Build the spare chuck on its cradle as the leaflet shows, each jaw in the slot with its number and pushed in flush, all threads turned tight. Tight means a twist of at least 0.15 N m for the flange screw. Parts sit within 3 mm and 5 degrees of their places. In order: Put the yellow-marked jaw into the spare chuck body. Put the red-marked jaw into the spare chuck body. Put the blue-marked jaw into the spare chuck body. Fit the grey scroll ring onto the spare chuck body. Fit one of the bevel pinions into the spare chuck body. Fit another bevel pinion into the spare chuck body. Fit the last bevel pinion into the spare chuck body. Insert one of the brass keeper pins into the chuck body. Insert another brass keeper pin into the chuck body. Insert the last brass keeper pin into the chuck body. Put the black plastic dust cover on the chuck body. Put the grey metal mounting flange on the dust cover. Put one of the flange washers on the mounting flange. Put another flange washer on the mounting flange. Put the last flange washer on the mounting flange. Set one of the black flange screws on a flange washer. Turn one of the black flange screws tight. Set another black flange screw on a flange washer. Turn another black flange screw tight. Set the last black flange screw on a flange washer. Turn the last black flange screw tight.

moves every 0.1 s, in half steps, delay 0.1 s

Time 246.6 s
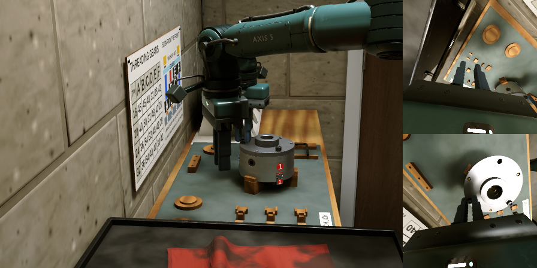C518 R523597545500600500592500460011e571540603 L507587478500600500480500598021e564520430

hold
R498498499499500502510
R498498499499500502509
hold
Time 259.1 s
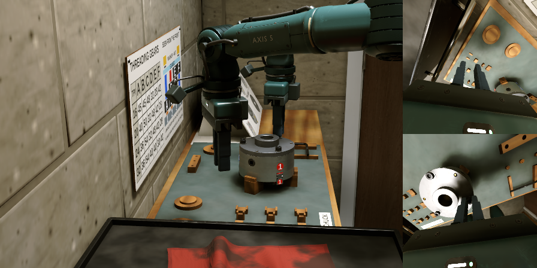C518 R544596554500600500555500584012e579546621 L507587478500600500480500598021e564520430

R504496500500618500500e500500500
R504496500500618500500
R503494499500618500500
R503494499500610500500e500500500
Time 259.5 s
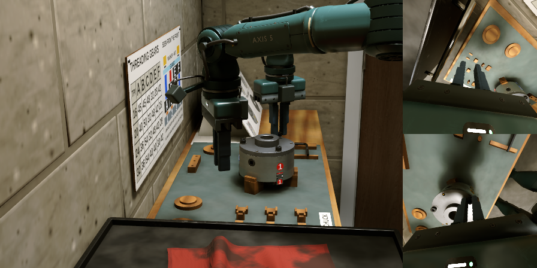C518 R544596554500600500599500512012e579547621 L507587478500600500480500598021e564520430

R503494499502570501500
hold
R501494498500504500500
hold
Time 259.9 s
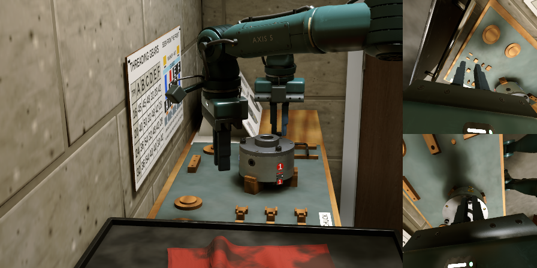C518 R544596554500600500598500480012e579547621 L507587478500600500480500598021e564520430

hold
R500496500
R500498500500498500510
R500500500500500500507
R500500500500500500500
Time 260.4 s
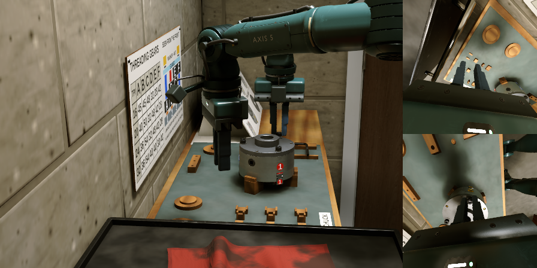C518 R544596554500600500598500481019e579547621 L507587478500600500480500598021e564520430

R499502502
R499502502500492500500
R502502501500450500500
R502500501500406500500
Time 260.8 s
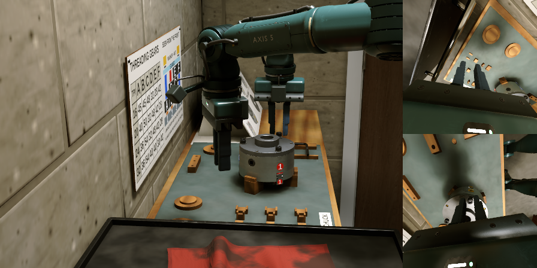C518 R544596554500600500599500488019e579547621 L507587478500600500480500598021e564520430

R500500500498386499500
R500500500499380497500e498488499
R500500500501378498500
R501498498500380500500
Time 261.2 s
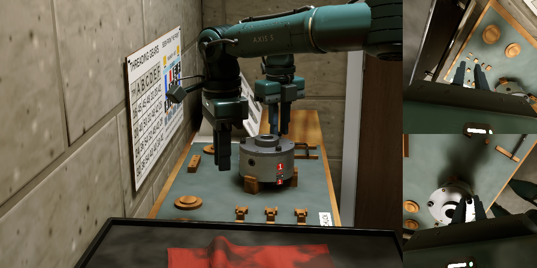C518 R544596554500600500575500567019e579546621 L507587478500600500480500598021e564520430

R501500498498380499500
R500500500499382497500
R500500500501380498500e497492496
R500500500500380500500
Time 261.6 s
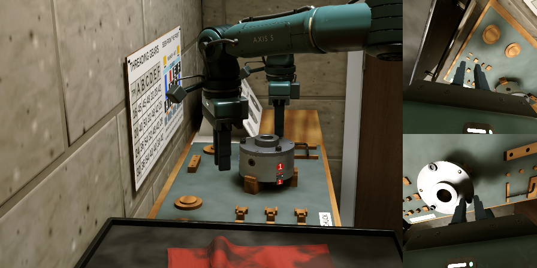C518 R544596554500600500494500600019e579545621 L507587478500600500480500598021e564520430

R500500500500380500500
R500500500500382500500e500496500
R501500498499380497500
R500500500499380497500
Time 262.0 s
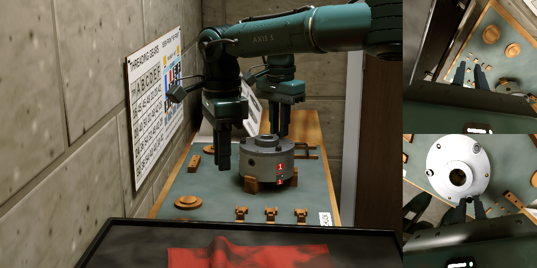C518 R544596554500600500418500558019e579544621 L507587478500600500480500598021e564520430

R500500500500380500500e501494503
R500500500500380500500
R500500500500382500500
R500500500500382500500
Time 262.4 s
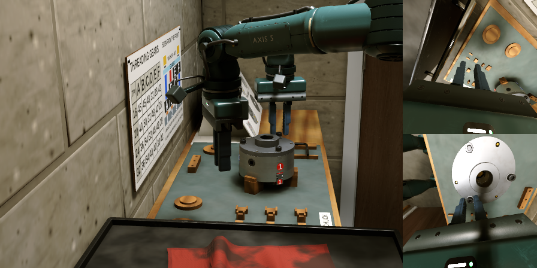C518 R544596554500600500404500472019e579544621 L507587478500600500480500598021e564520430

R500500500501380498500e500494500
R500500500501378498500
R500500500498380499500
R500502500498380499500
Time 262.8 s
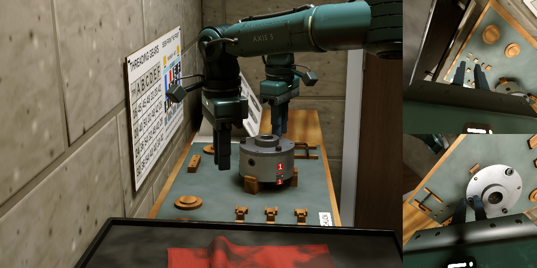C518 R544596554500600500473500404019e579543621 L507587478500600500480500598021e564520430

R500500500500380500500e501492503
R500500500500388500482
R500498500500430500500
R500500500501476498500
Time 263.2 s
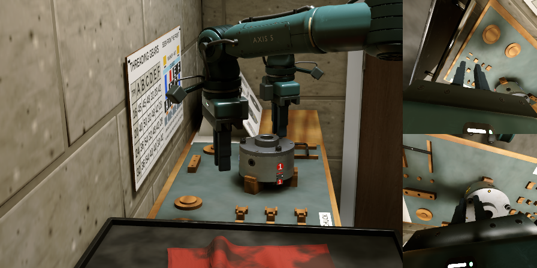C518 R544596554500600500543500410014e579543621 L507587478500600500480500598021e564520430

R500500500
R500500500500508500500
R500500500499550502500
R500500500499596502500
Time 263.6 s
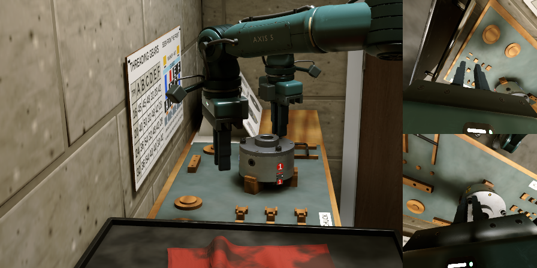C518 R544596554500600500541500409012e579543621 L507587478500600500480500598021e564520430

R500500500500616500500e500500500
R499500502500620500500
R499500502502618501500
R499500502502620501500e500502500
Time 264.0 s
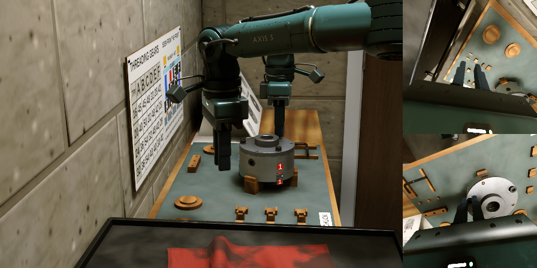C518 R544596554500600500458500409012e579544621 L507587478500600500480500598021e564520430

R499500502502620501500
R501500503502620501500
R501500503502620501500e500500500
R501500503502620501500
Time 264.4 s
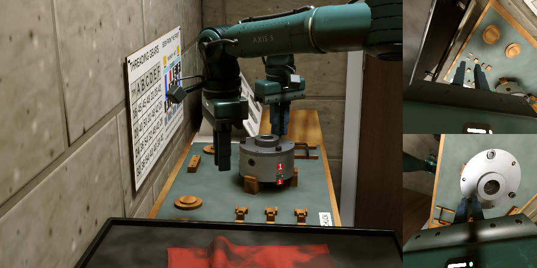C518 R544596553500600500403500477012e579544621 L507587478500600500480500598021e564520430

R501500503502620501500
R503500504500620500500e500500500
R503500504500618500500
R503500504502618501500
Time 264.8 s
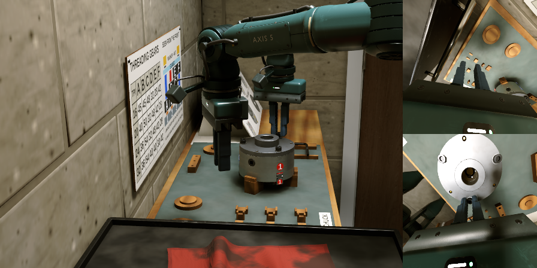C518 R544596554500600500421500562012e579545621 L507587478500600500480500598021e564520430

R503500504502620501500
R503500504500620500500e500502500
R503500504500620500500
R503500504501620498500
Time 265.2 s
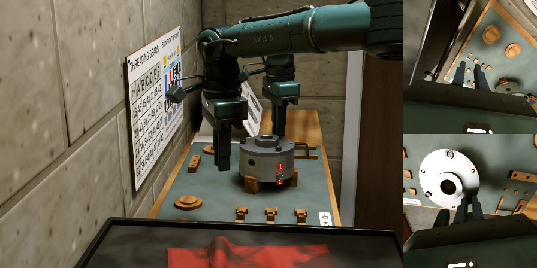C518 R544596554499600500499500600012e579546621 L507587478500600500480500598021e564520430

R504500502501620498500e500502500
R504500502502620501500
R502500501502618501500
R502500501500620500500
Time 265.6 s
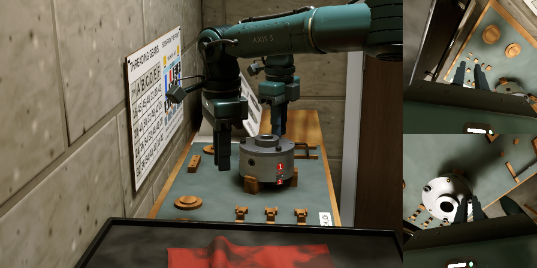C518 R544596554500600500578500563012e579547621 L507587478500600500480500598021e564520430

R502500501500620500500e500500500
R502500501502610501510
R502500501502568501506
R500500500500526500500
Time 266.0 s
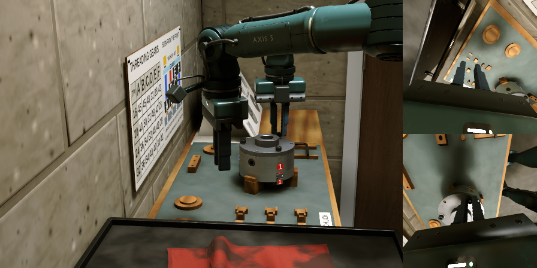C518 R544596554500600501599500485019e579547621 L507587478500600500480500598021e564520430

hold
hold
R500500500
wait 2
R500500500500450500500
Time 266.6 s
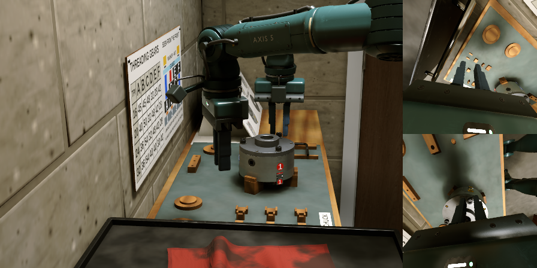C518 R544596554500600500598500480018e579547621 L507587478500600500480500598021e564520430

R500500500500400500500
R500500500498382499500
R500500500499380497500e501490503
R500500500501380498500
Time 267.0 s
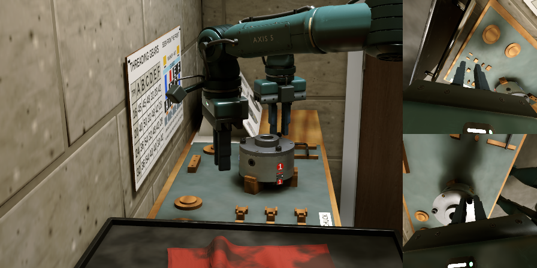C518 R544596554500600500588500548018e579546621 L507587478500600500480500598021e564520430

R500500500500380500500
R501502498498380499500
R500500500498380499500e501492503
R500500500501380498500
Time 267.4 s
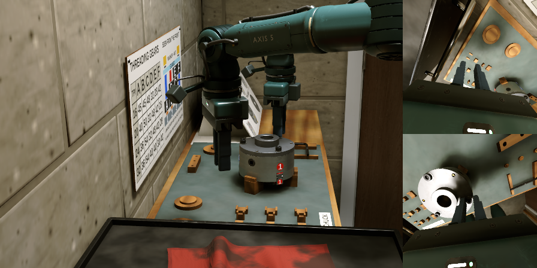C518 R544596554500600500516500599018e579545621 L507587478500600500480500598021e564520430

R500500500501380498500
R501500498500380500500
R500500500500382500500
R500500500500382500500e501492503
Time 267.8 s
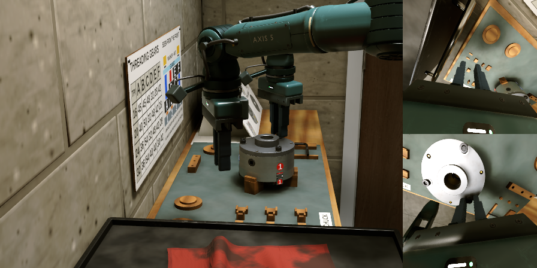C518 R544596554500600500433500574018e579545621 L507587478500600500480500598021e564520430

R500500500499380497500
R500498500501380498500
R500500500500380500500
R500500500500382500500e500496500
